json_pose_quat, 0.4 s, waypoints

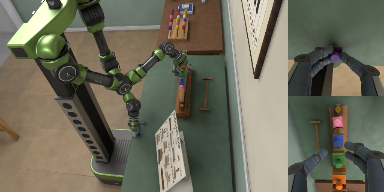R 592 175 334, 6 1 -100, -100 -4 -6, 34, tips 0 -26 145, 12 25 147, -12 25 147. L 294 -118 36, 0 0 -100, 0 -100 0, 12, tips 0 16 145, 12 -14 147, -12 -14 146. Base. Camera 695 -962 1481, -21 62 -76, 98 16 -14
{"right": {"position": [0.592, 0.175, 0.334], "rotation": [0.025, -0.721, 0.692, -0.018], "gripper": 0.034, "thumb": [0.000, -0.026, 0.145], "index": [0.012, 0.025, 0.147], "middle": [-0.012, 0.025, 0.147]}, "left": {"position": [0.294, -0.118, 0.036], "rotation": [0.001, 1.000, -0.001, -0.001], "gripper": 0.012, "thumb": [0.000, 0.016, 0.145], "index": [0.012, -0.014, 0.147], "middle": [-0.012, -0.014, 0.146]}, "base": [0.000, 0.000, 0.000]}

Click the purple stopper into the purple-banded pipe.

{"left": {"position": [0.293, -0.118, 0.037], "gripper": 0.000, "thumb": [0.000, 0.006, 0.141], "index": [0.012, -0.006, 0.144], "middle": [-0.012, -0.007, 0.144]}}
